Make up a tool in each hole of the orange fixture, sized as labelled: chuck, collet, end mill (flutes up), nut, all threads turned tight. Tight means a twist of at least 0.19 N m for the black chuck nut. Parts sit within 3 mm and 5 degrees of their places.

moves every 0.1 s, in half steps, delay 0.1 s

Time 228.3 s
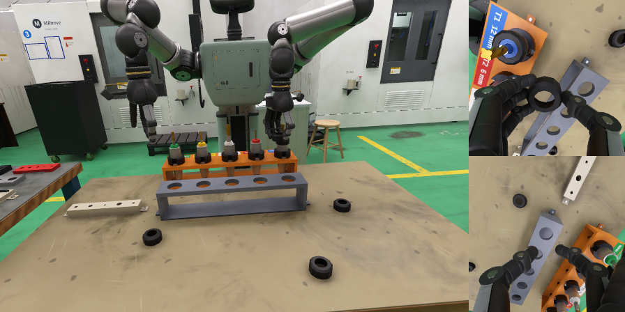C521 R440545416500600501449500586023t500479645i523603629m500520647r477603629e408456483 L534560454500600500547500412043t500528644i523477645m500468647r477478646e600465482

L449456553502460502500e472472505
L447460556500460502500
L449468553500462500500
L458494544502466500500
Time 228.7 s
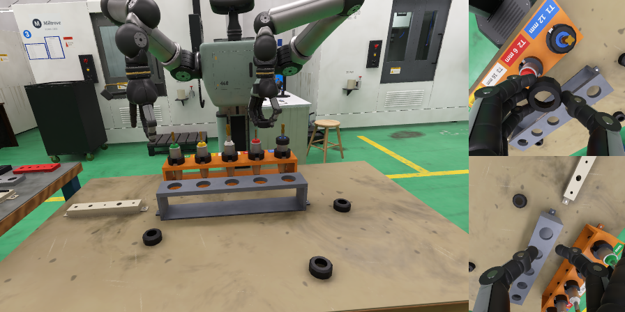C521 R440545416500600501449500586023t500479645i523603629m500520647r477603629e408456483 L523551466500600500571500430043t500528644i523477645m500468647r477478646e594458484

L471520531502472502500
L487534515500484502500
L499536506
L502522502500500500500
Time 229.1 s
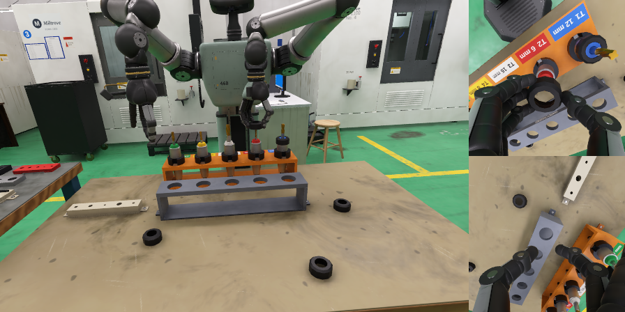C521 R440545416500600501449500586023t500479645i523603629m500520647r477603629e408456483 L518555471500600500582500443043t500528644i523477645m500468647r477478646e589459480

hold
hold
hold
L500516502
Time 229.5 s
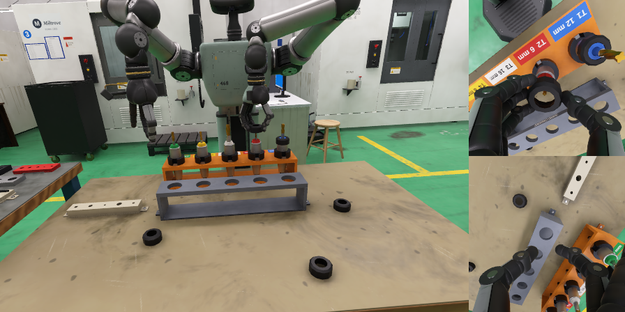C521 R440545416500600501449500586023t500479645i523603629m500520647r477603629e408456483 L518557471500600500582500443043t500528644i523477645m500468647r477478646e588461479

L498534502
L498540502e488520485
L500536502e491516487
L500524502
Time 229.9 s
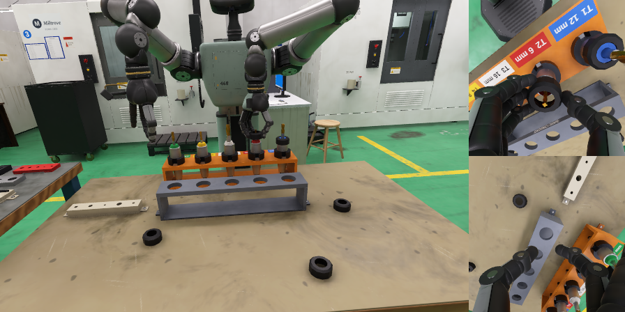C521 R440545416500600501449500586023t500479645i523603629m500520647r477603629e408456483 L517565471500600500582500442043t500528644i523477645m500468647r477478646e587464477

L502516504
L502514502
L502512502
hold
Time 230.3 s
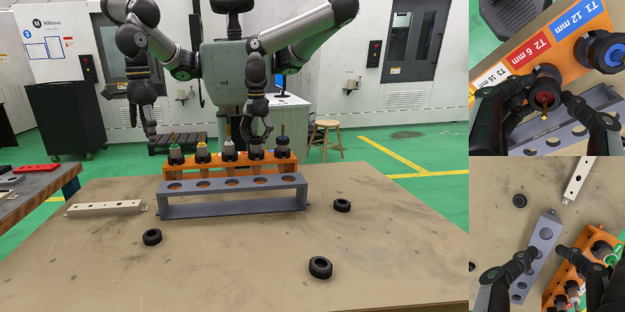C521 R440545416500600501449500586023t500479645i523603629m500520647r477603629e408456483 L517569471500600500582500442043t500528644i523477645m500468647r477478646e586467475

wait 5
L502500502
hold
hold
L500500502498546500500
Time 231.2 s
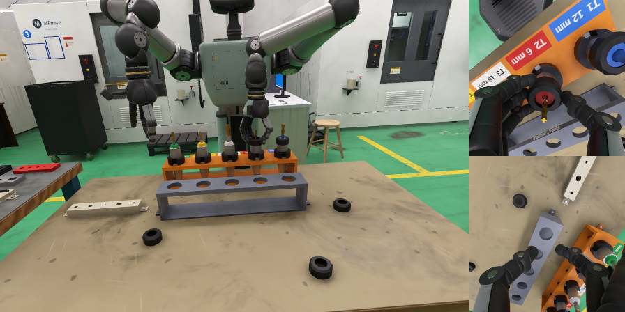C521 R440545416500600501449500586023t500479645i523603629m500520647r477603629e408456483 L517569471499600501582501442043t500528644i523477645m500468647r477478646e586467475

L500502502498592500500e488490503
L498502502498608498500
L498500502498608498500
L498500504498608500500e488486505
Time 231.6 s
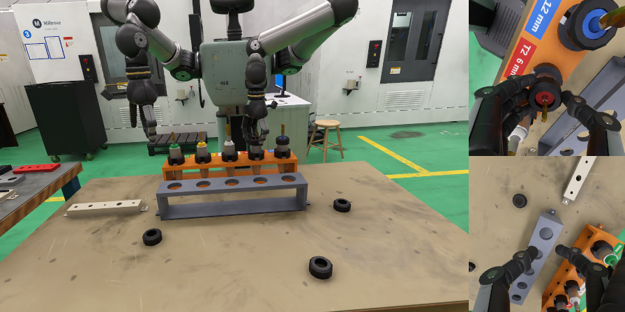C521 R440545416500600501449500586023t500479645i523603629m500520647r477603629e408456483 L517569471500600500540501408043t500528644i523478645m500468647r477478646e585465475

L498500504498608500500
L498500504498608500500
L498500504498608500500t500478493i500507498r500506498e486486503
L499500506498610500500
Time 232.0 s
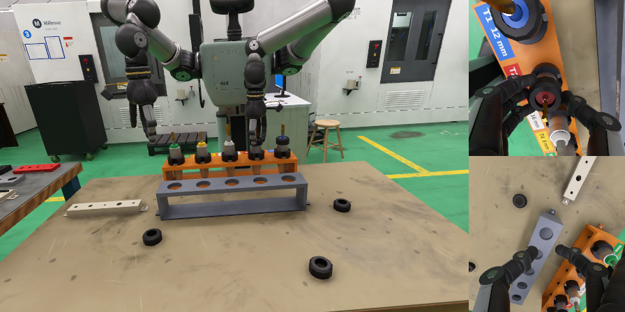C521 R440545416500600501449500586023t500479645i523603629m500520647r477603629e408456483 L517569471500600501461500408043t500529645i523478645m500468647r477479645e583462476

L499500506498608500500
L499500506498608500500e489486507
L501500506498610502500
L501500508500608502500e493484509
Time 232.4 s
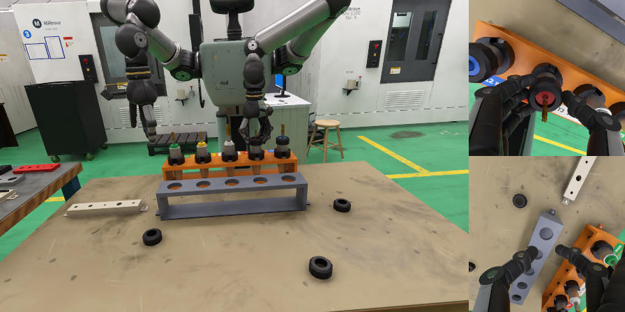C521 R440546416500600501449500586023t500479645i523603629m500520647r477603629e408456483 L516570471501600500406501466043t500529645i523478645m500468647r477479645e580459478

L501500508500608500500e489484507
L501500506498610500500e491486507
L503500506500610502500
L503500506500608502500
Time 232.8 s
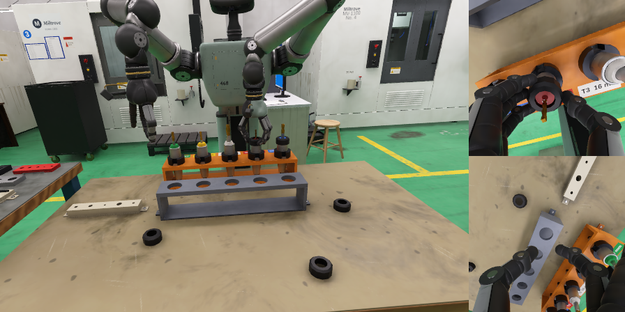C521 R440545416500600501449500586023t500479645i523603629m500520647r477603629e408456483 L516570472501600500411501546043t500529645i523478645m500468647r477478645e578455480

L505500506500610502500e493486509
L505500506500608502500
L504500504500600500500
L502500504500562500500
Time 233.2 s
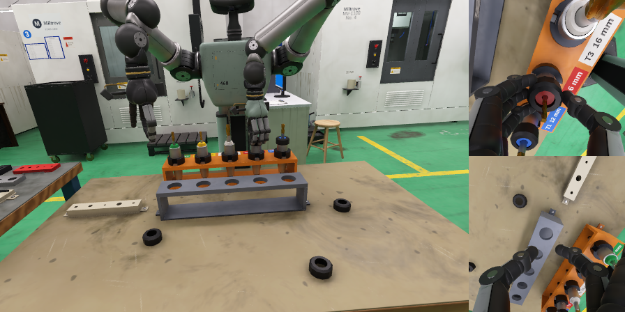C521 R440545416500600501449500586023t500479645i523603629m500520647r477603629e408456483 L517570472500600500474500596043t500529645i523478645m500468647r477478645e577451482

L502500504500522500500
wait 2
L502500502t500489497i500504499m500511498r500503499
L502498502t500501500i500501500m500501500r500501500
L502498500i500499500m500499500r500499500
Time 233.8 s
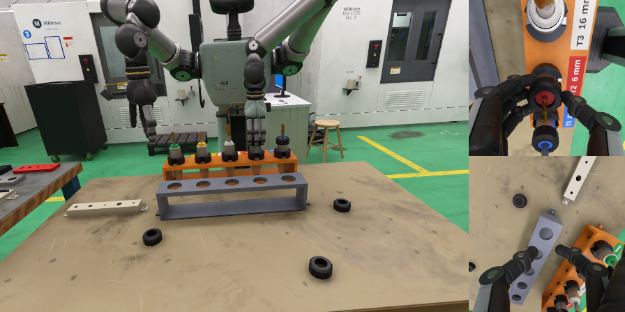C521 R440545416500600501449500586023t500479645i523603629m500520647r477603629e408456483 L517570472500600499501501600044t500529645i523477645m500468647r477478645e576451483

L500496500
L500496500500498502500t500500499i500499500m500499500r500499500
L500496498500496502500i500499500m500499500r500498500
L500496500500492500500t500504500i500495500m500495500r500494500
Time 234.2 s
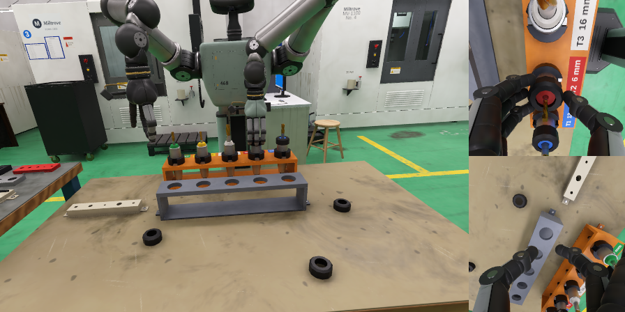C521 R440545416500600501449500586023t500479645i523603629m500520647r477603629e408456483 L517569472500600500500500600048t500532645i523476646m500466647r477477646e577451483

L500498500500480500500t500508500i500488501m500493500r500488501
L500498502500444500500t500509500i500488501r500488501e502506496
L502500502500406500500t500505500m500498499
L502500504500390500500m500501499
